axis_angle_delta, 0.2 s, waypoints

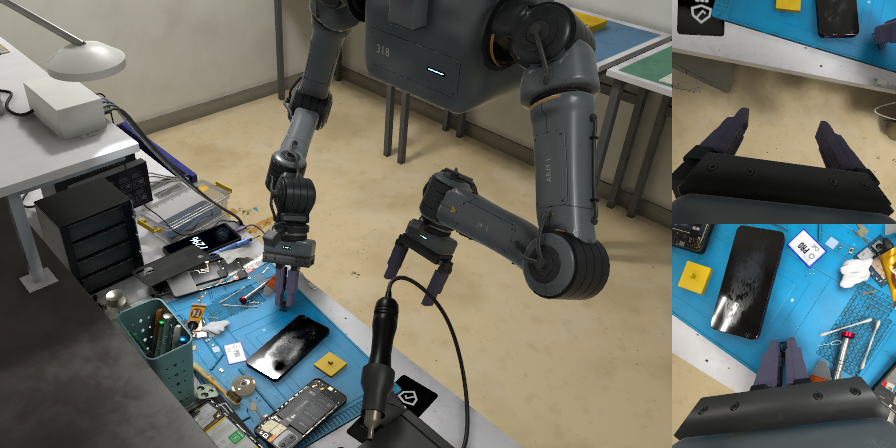R 360 -41 24, 37 29 -88, 61 -79 0, 12. L 168 115 55, 46 0 -89, 0 -100 0, 94. Base. Camera 946 801 910, -53 -63 -57, -76 64 1

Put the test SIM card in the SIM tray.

right position: 0.1 -0.1 -0.3; rotation: -0.53 -0.72 -0.45 0.1; gripper: 0.9
left position: 0.0 0.0 0.0
base: 0.0 0.0 0.0
